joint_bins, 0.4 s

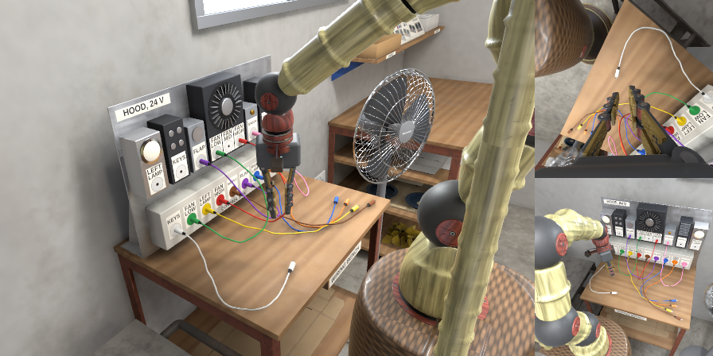R joints -10 -20 30 119 -8 49 71, 393 37 184, 6 -10 -99, 82 57 0, 19. Torso joints 171. Camera -63 692 679, 53 -71 -47, -81 -58 -4

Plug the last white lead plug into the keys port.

130 131 138 133 124 114 158 37 128
